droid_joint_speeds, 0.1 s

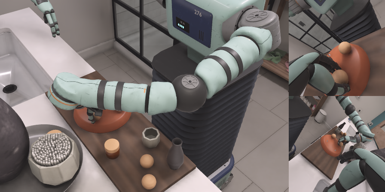R joints 103 88 -90 93 -64 85 88, 481 -299 196, 0 0 -100, 7 100 0, 81, tips 13 -10 103, 18 89 104, 3 90 105. L joints 86 27 -62 56 155 -119 -57, 517 34 60, 0 -1 -100, 80 60 0, 33, tips 14 -15 105, 18 -60 105, 3 -60 105. Torso joints 228. Base. Camera 771 604 696, -45 -58 -68, -79 61 0

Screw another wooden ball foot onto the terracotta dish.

[0.00, 0.00, 0.00, 0.01, 0.00, 0.00, 0.01, 0.00, 0.000, 0.000, 0.000, 0.000, 0.000, 0.000, 0.000, 0.000, 0.000, -0.18, 0.34, 0.10, 0.58, -0.48, 0.88, 0.55, 0.55, -0.003, 0.011, 0.001, 0.005, -0.016, 0.000, 0.000, -0.012, 0.001, 0.000, 0.000, 0.000, 0.00]
